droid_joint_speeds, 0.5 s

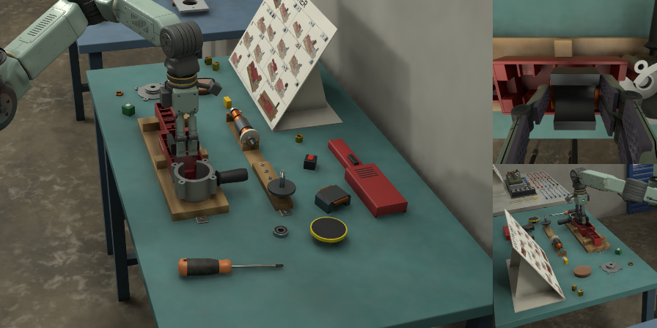R joints -47 111 79 112 67 92 -72, 649 -97 90, 0 0 -100, 8 -100 0, 57. Torso joints 617. Base. Camera 455 -1515 974, 19 81 -55, 98 -21 3

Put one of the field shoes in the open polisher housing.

[0.00, -0.01, 0.03, 0.02, 0.02, -0.03, -0.03, 0.63, 0.000, 0.000, 0.000, 0.000]
